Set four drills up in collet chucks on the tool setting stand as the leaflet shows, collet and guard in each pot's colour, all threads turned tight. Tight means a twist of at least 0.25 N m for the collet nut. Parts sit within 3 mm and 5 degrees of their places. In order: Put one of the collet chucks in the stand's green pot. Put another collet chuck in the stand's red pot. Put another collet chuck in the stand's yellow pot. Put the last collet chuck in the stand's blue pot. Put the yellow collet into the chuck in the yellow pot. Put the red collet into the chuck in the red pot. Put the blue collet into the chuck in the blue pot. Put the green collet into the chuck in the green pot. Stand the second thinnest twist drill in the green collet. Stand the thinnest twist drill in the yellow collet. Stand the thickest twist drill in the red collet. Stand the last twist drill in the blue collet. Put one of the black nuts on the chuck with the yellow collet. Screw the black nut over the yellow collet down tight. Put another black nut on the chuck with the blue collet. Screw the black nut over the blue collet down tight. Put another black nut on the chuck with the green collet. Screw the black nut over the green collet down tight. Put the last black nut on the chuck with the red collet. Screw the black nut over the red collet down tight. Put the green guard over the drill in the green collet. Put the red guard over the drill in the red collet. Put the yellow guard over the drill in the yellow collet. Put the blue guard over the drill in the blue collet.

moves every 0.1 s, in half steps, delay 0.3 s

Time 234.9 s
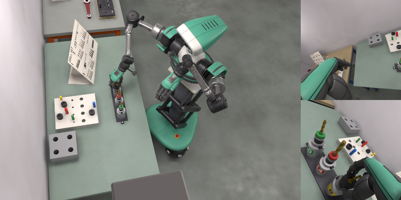C558 R468923540500600500422500437038t515520625i524572626m506572626r490540566l479539559e491859640 L541822465499600500574501567096t515512623i521394624m504394625r487393622l472396602e615834456

Rt504540485i497477493m499482492
R501498502500504500500t505542483i497475492m499480492r500500497l500500497
R501498502500520500500t505542483r500500497
R502500499500536500500i496474492r500500497l501501498
R502500499500544500500t505538485i495476492m500483493r500500497l501501498
R502502499500544500500t506532489i496480494m500486495r500500497l501501498
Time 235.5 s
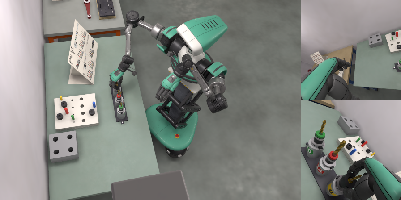C558 R468923540500600500421500438034t515522624i525571626m506570625r490540563l479540557e491859640 L541822465499600500574501567096t515512623i521394624m504394625r487393622l472396602e615834456

R500502500500544500500t507531490l500500498
R501502502502546499500t508534488i497479494m501485494r500501497l500500498
R500502500502546499500t508538485i496477492m501483493l500500498
R502502499500546500500t508542482i496475491m500481492
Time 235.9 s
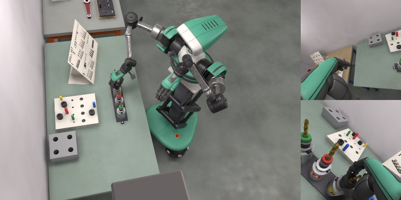C558 R468923540500600499407499464033t512522624i525570626m505569625r491540560l479541554e488857633 L541822465499600500574501567096t515512623i521394624m504394625r487393622l472396602e615834456

R502502499500546500500r499501499l500501499
R502502499502544499500e490490453
R500502500502544499500t511542482r499501499l500501499
R500502500500544500500
